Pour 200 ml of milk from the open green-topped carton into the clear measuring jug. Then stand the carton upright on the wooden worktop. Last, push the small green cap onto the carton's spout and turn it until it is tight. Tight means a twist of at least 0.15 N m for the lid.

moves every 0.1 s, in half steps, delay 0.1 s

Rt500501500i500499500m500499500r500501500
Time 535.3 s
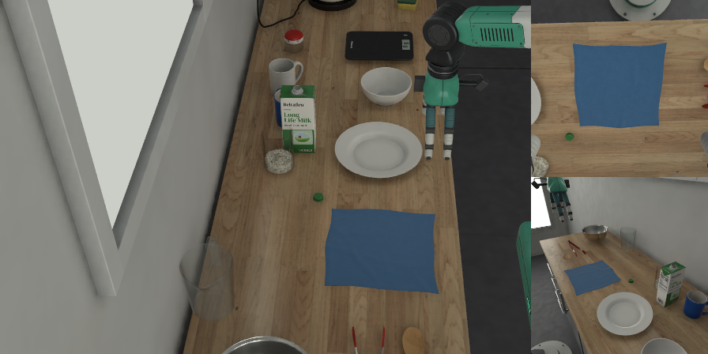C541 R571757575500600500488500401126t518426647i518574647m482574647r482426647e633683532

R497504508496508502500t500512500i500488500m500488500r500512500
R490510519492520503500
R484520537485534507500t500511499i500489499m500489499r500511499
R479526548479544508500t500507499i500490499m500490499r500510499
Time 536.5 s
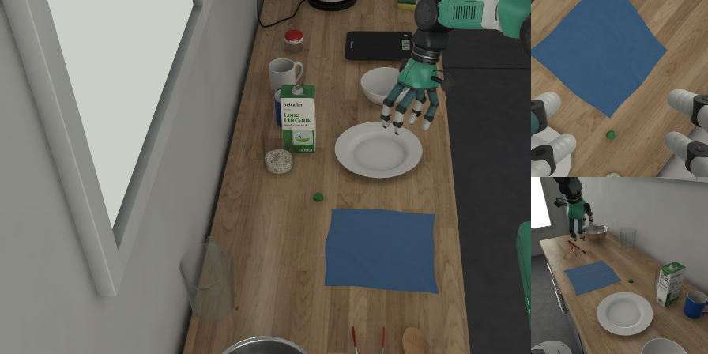C541 R559772602473592471425461447071t518451647i518539647m482539647r482461647e618691559

R468546581471552511500t500498499i500512500m500512500r500488500
R465548585471552513500
R465552587471552513500
R463552587471550513500
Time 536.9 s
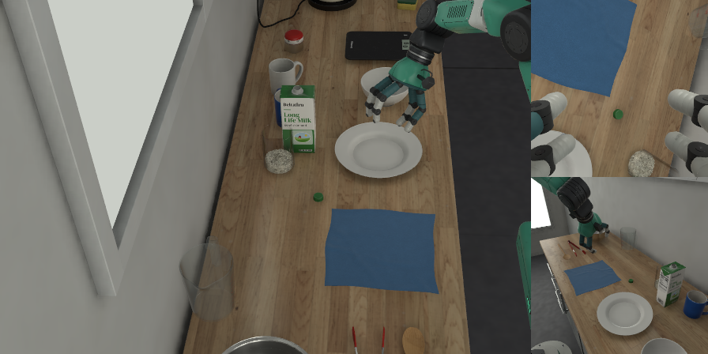C541 R552781619454582466416447485077t518453646i518546647m482546647r482454647e614699576

R463552589468550515500
R463552589468550515500
R463554591468550517500
R461552589466550517500
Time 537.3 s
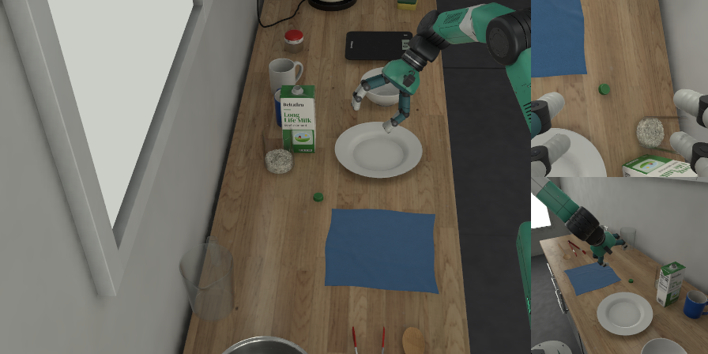C541 R544791637436570468423441526081t518452646i518548646m482548646r482452646e612713592

R459552588466548517500
R459552586466548519500
R460552582466546521500
R460550578464544521500
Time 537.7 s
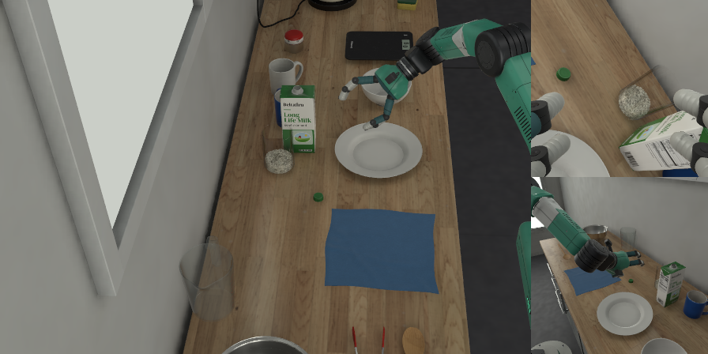C541 R536801654419554478445444562081t518452646i518548646m482548646r482452646e610729605

R461548572462542522500
R461544566460542522500
R464540557460540522500
R465534549458538522500
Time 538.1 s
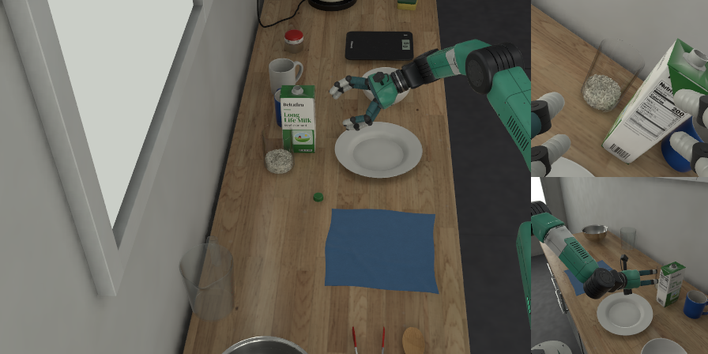C541 R529810669408537490474459587081t518452646i518548646m482548646r482452646e609746614

R468530539458536522500
R471524529456534522500
R476520518458528518500
R481514510464522515500
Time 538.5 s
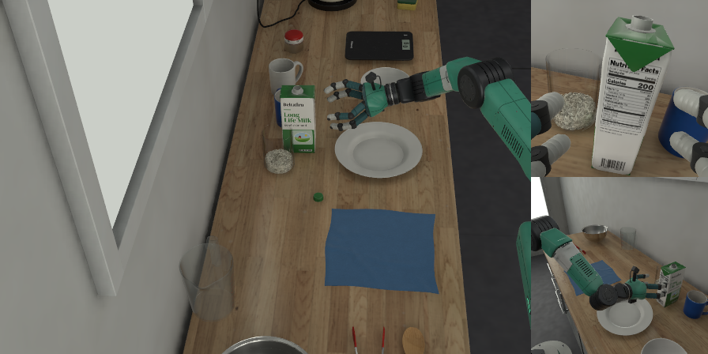C541 R523816677403522504501486599081t518452646i518548646m482548646r482452646e606758616

R489506505477514510500
R496502502489508505500
hold
hold
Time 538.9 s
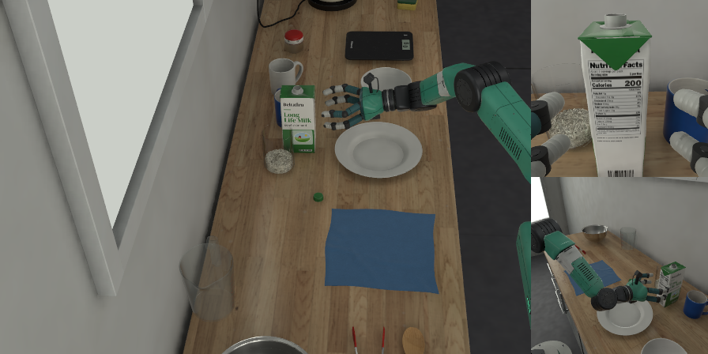C541 R521817679402517510510500599081t518452646i518548646m482548646r482452646e605760616

R480510500
R460518502
R443528502
R441528506
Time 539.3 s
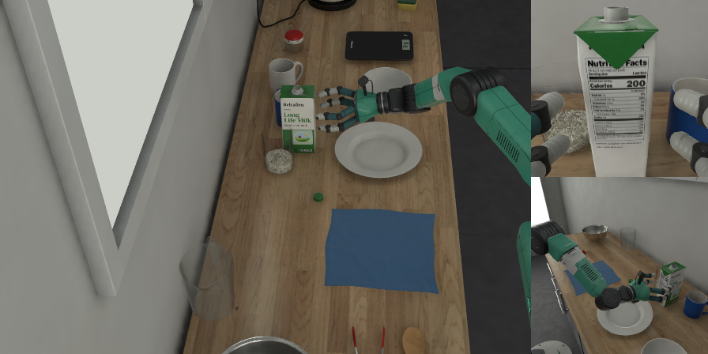C541 R516819679402517510510500599081t518452646i518548646m482548646r482452646e602763616

R447526505
R457520504t500506500i500494500m500494500r500506500
R470514503i500490500m500490500r500510500
R480510502t500506500i500495500m500495500r500505500
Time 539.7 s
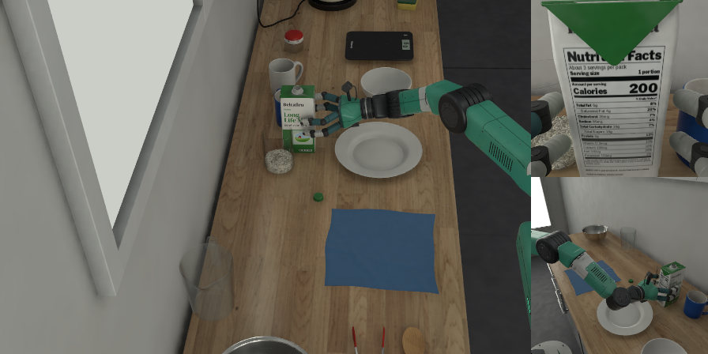C541 R506824680402517510510500599076t518454646i518546646m482546646r482454646e597774615

R490506501t500505500i500495500m500495500r500505500
R496502500t500504500i500497500m500497500r500503500
Rt500502500i500496500m500496500r500504500
Rt500510499i500483498m500483498r500517498
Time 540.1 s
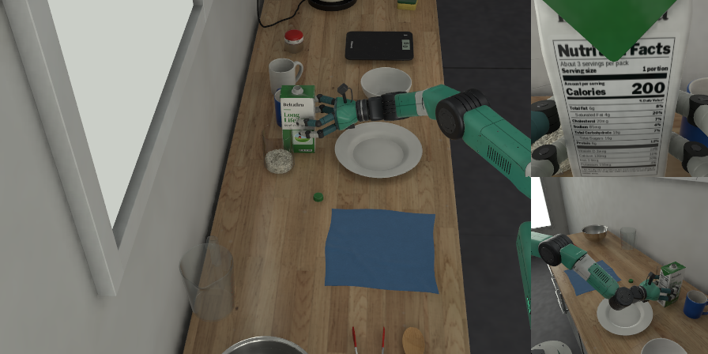C541 R504825680402517510510500599063t518460646i518540646m482540646r482460646e595778614

Rt500510500i500490500m500490500r500510500
Rt500506499i500492499m500492499r500509499
Rt500516497i500476494m500476494r500526494
Rt500527491i500461485m500461485r500540485
Rt500529491i500459484m500459484r500543483
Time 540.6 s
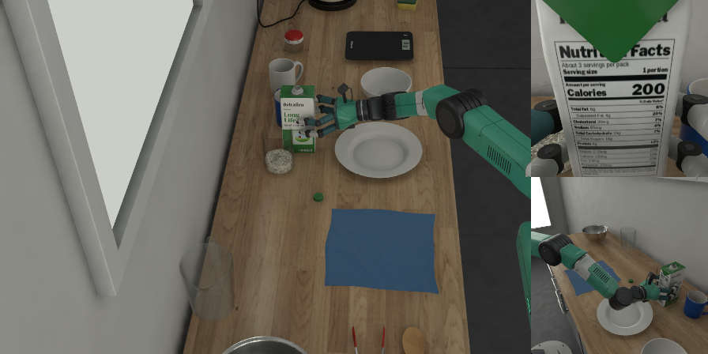C541 R504825680402517510510500599053t518465646i518534646m482534646r482465646e595778614

hold
R502496500
R502490500r500541484
R502480500
R500470500
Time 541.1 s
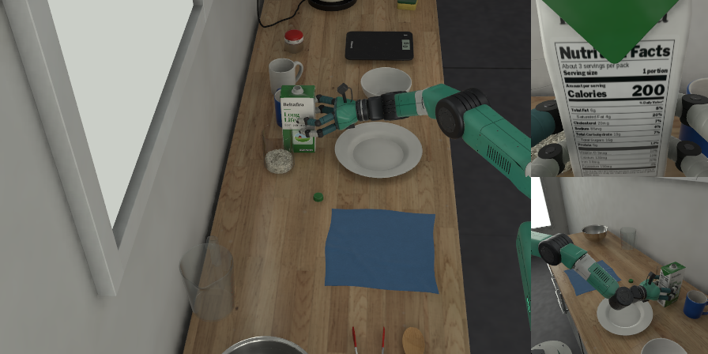C541 R504825680402518510510500599052t518465646i518534646m482534646r482465646e595777614

R500462500
R500464498
R500472500
hold
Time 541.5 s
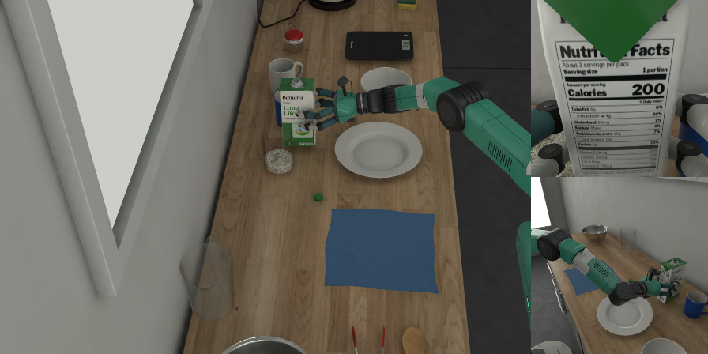C541 R504819680402518510510500599052t518465646i518534646m482534646r482465646e596772614

hold
hold
hold
R502496498
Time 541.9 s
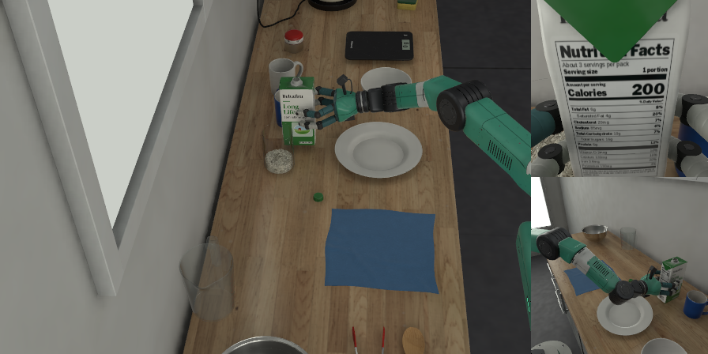C541 R504818680402518510510500599052t518465646i518534646m482534646r482465646e596771614

R504494498
R520480498
R539462494500498500500
R556446485496494498500
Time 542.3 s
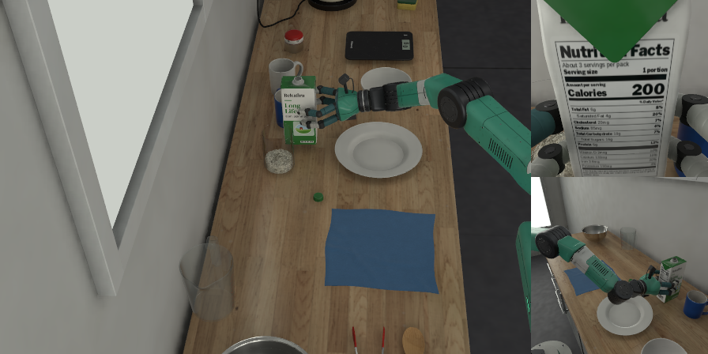C541 R506816680402518510510500599052t518465646i518534646m482534646r482465646e596769614

R562442478490486497500
R553446469484476494500
R542456460479470492500
R526462442477466490500
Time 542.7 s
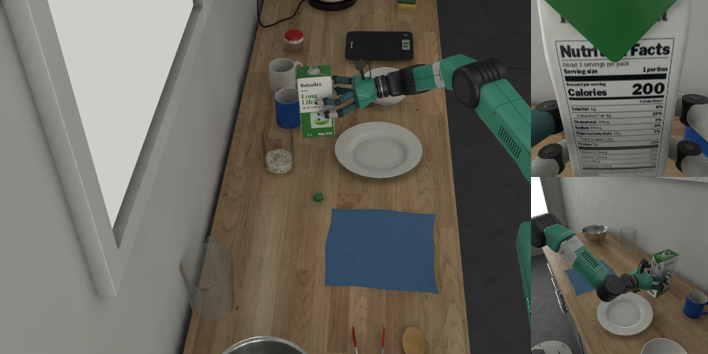C541 R517806675402521498499507600052t518465646i518534646m482534646r482465646e603757615

R515466427477466490500
R499470411479468490500
R486476402479470490500
R474482397481472492500
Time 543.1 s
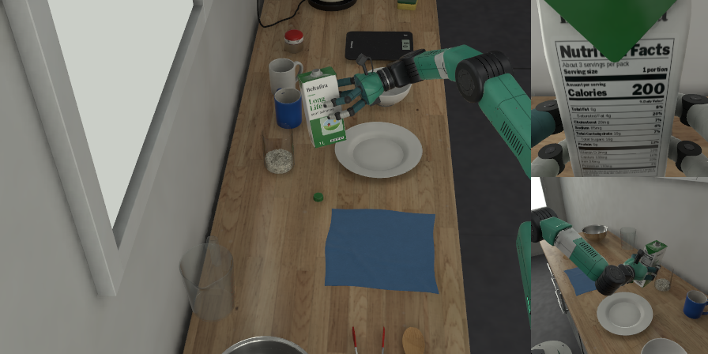C541 R519800659407525474479523595052t518465646i518534646m482534646r482465646e604752614

R470488399483476492500
R466490400485478492500
R464490400486480495500
R462494400486480495500
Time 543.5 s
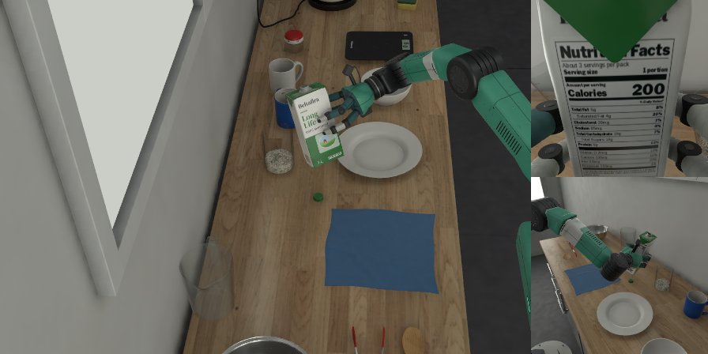C541 R512798639414526456466535587052t518465646i518534646m482534646r482465646e598745608

R462496400486482495500
R460498402488482495500
R460498402490484495500
R458498401490486495500
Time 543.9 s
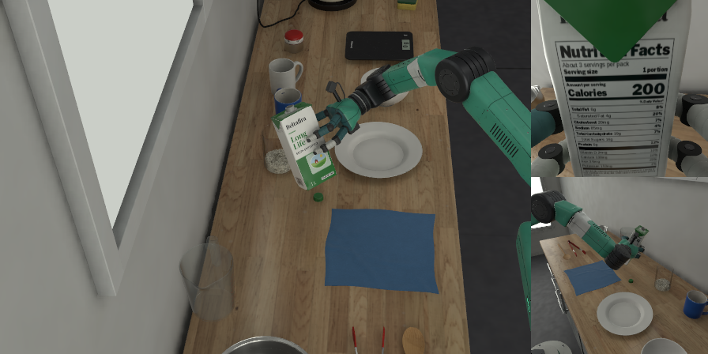C541 R504798619421525444457543580052t518465646i518534646m482534646r482466646e590741602

R458500401488486495500
R460502402488486497500
R460502402490486497500
R461502404490488497500
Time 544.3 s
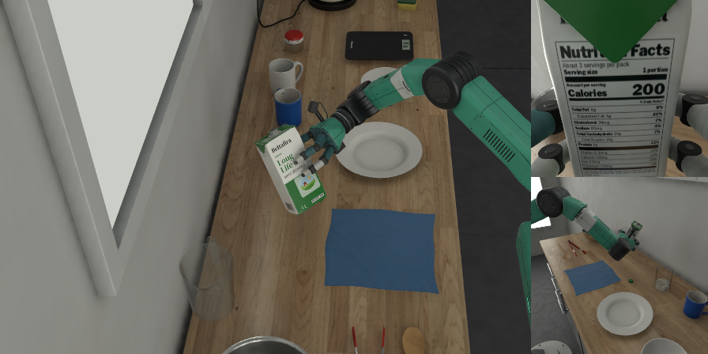C541 R495799599428523435451550572052t518465646i518534646m482534646r482466646e582739595

R462502402490486497500
R462504402490488497500
R462504402490488495500
R464506400490488495500
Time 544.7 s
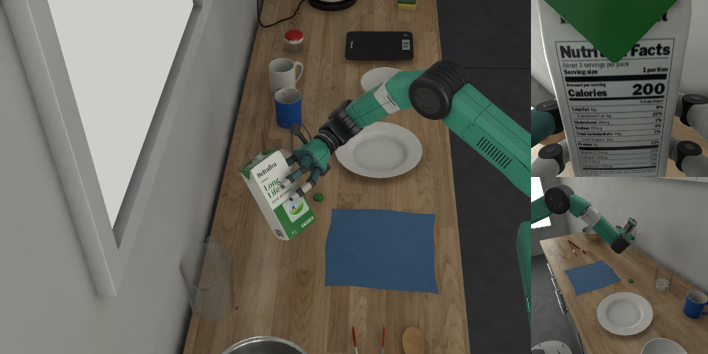C541 R487800579434521428447555564052t518465646i518534646m482534646r482466646e574739586

R464506400490488497500
R466508402492488497500
R466508400492488495500
R468508398492488495500
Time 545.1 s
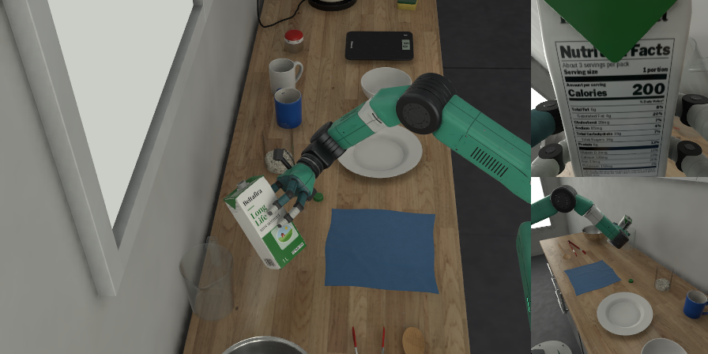C541 R479802559441518421443560557052t518466646i518534646m482534646r482466646e566741577

R470508399490488497500
R471508403490490497500
R475508405490490497500
R480506416492492497500
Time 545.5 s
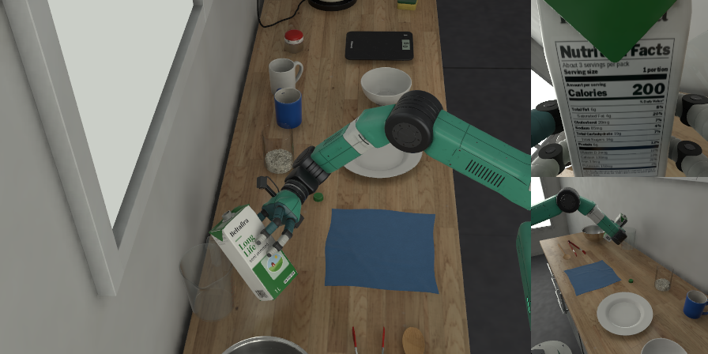C541 R473804538448515416441564549052t518466646i518534646m482534646r482466646e558744568

R487506432494492497500
R492502461
hold
hold
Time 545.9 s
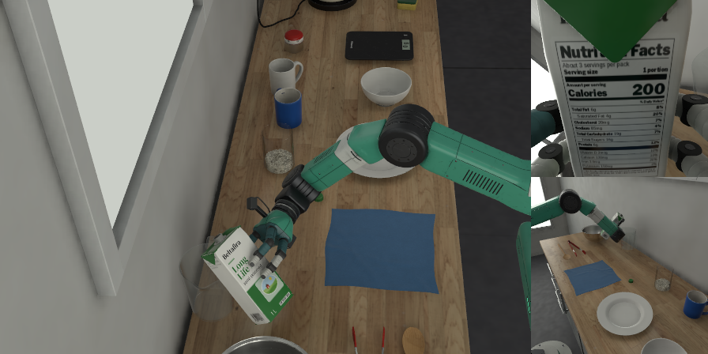C541 R470805527452513413439566544052t518466646i518534646m482534646r482466646e554747560

hold
hold
R502498500
R502496500496500498500
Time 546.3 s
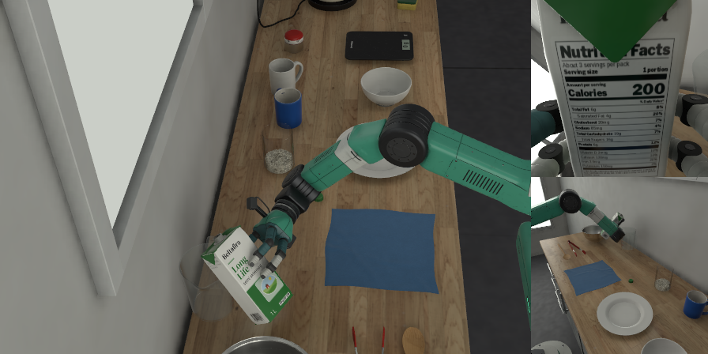C541 R470805527452513413439566544052t518466646i518534646m482534646r482466646e554747560

R502494500493500491500
R500490502488500483500
R500488502482500474500
R500488502477500470500
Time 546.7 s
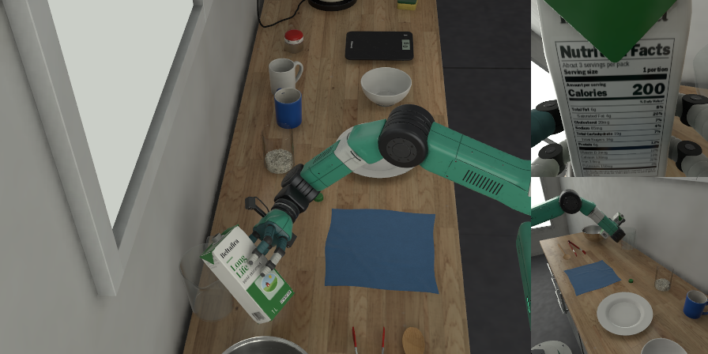C541 R470804527453512413445573540052t518466646i518534646m482534646r482466646e554748560

R502494500475500467500
R506504499475500465500
R506518497475500465500
R506526497477500470500
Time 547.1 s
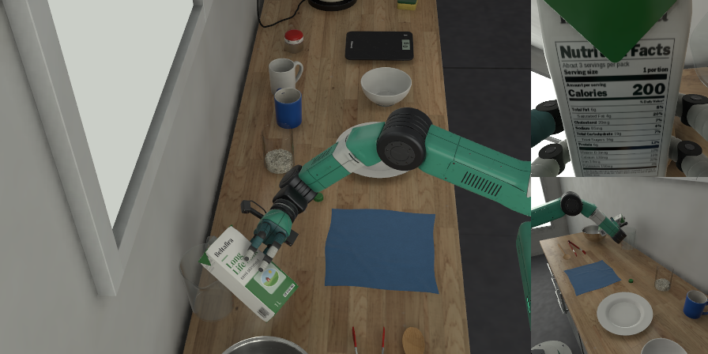C541 R471804527455508411464589527052t518466646i518534646m482534646r482466646e553750561

R502518498480500476500
R502502498484500480500t500531490i500457483m500456483r500544483
R502490500488500483500
R502490500489500485500
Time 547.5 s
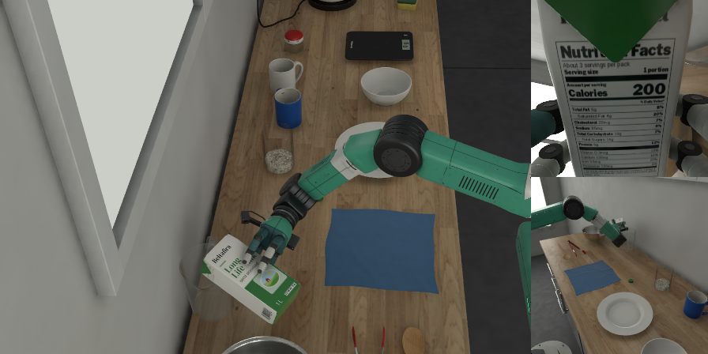C541 R471807526456504410479597515052t518466646i518534646m482534646r482466646e552755562

R500490500491500487500
R500492500493500489500
R502492500493500491500
R502492500493500493500
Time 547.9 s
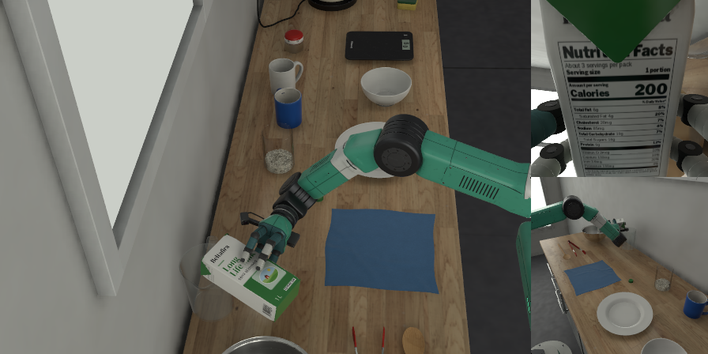C541 R471806526456503410487599510052t518467646i518535646m482535646r482467646e552755562

R500492502493500493500
R500494500494500495500
R500494500496500496500
hold
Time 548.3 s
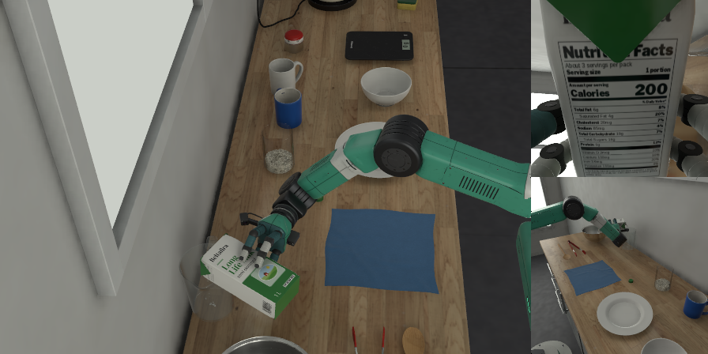C541 R471805526456501410491599506052t518467646i518535646m482535646r482467646e552755562

R500496500498500498500
hold
hold
R502496500
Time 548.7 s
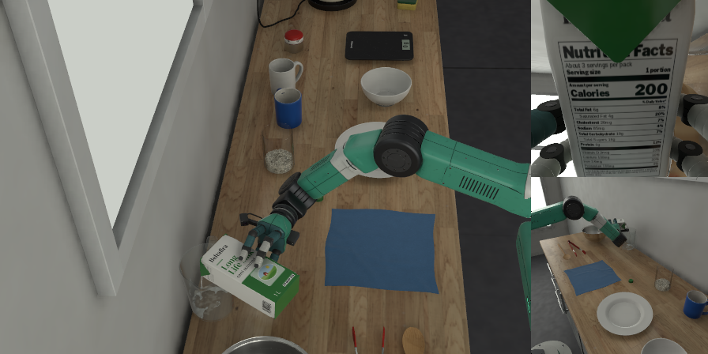C541 R471805526456502410493600505052t518467646i518535646m482535646r482467646e552755562

hold
hold
hold
R500496500498500498500
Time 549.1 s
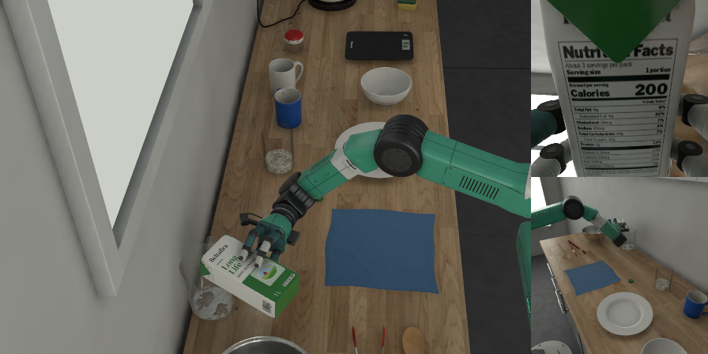C541 R471805526456502410493600505052t518467646i518535646m482535646r482467646e552755562

hold
R502496500496500498500
R502496500
R502496500498500498500
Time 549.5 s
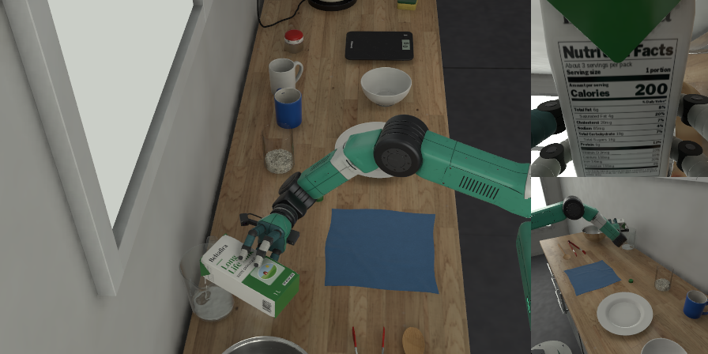C541 R471805526457501410494600504052t518467646i518535646m482535646r482467646e552755562

R500494500498500498500
hold
hold
hold
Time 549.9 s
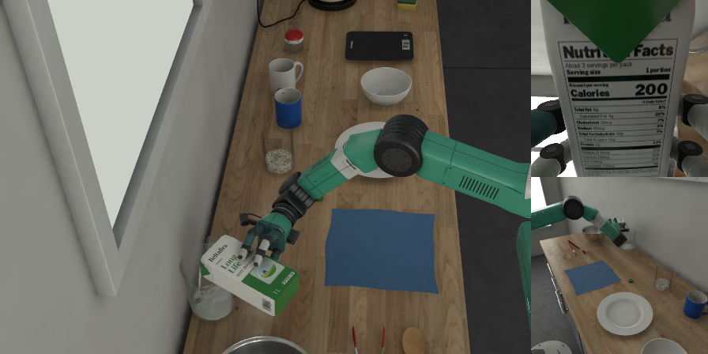C541 R471804526457501410495600503052t518467646i518535646m482535646r482467646e552755562

hold
hold
R502498500498500498500
R502496500
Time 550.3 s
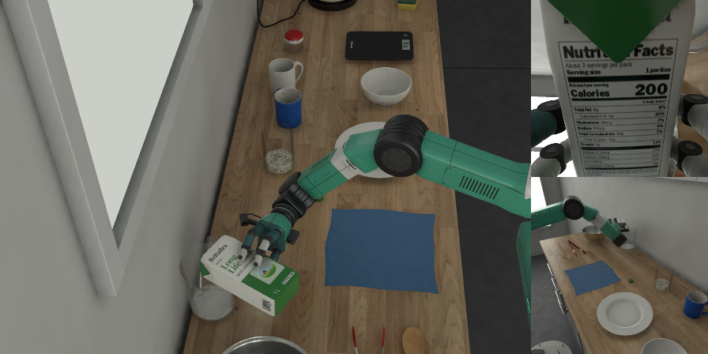C541 R471804526456501410495600503052t518467646i518535646m482535646r482467646e552755562

R500496500498500498500
hold
R500496500498500498500
hold
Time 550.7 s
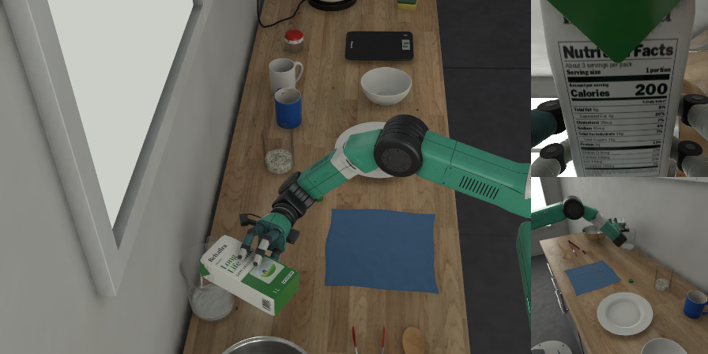C541 R471804526457501410497600502052t518467646i518535646m482535646r482467646e552755562

R502496500498500498500
R502496500
R502496500498500500500
R502496500498500500500
